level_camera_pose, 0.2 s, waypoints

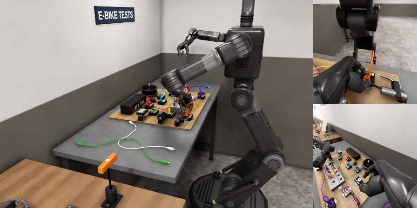R 203 307 1841, 9 82 -57, -99 0 -15, 11, tips 15 29 125, 15 65 126, 6 44 74, -10 41 66, -21 39 60. L 166 539 1309, 4 82 -57, -99 -6 -15, 9, tips 15 -29 124, 15 -64 125, 6 -43 73, -10 -40 65, -21 -39 58. Base. Camera 1421, -1 35 94, 100 2 0
R551577710509582443401500485011t500500500i500500500m500500500r500500500l500500500 L542635577504582443401494485009t500500500i500500500m500500500r500500500l500500500 B500500500

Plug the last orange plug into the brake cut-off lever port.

Ri500501500m500500499l501499499 L542635577504582443401494485011t500501500i500499500r500500501l500500502
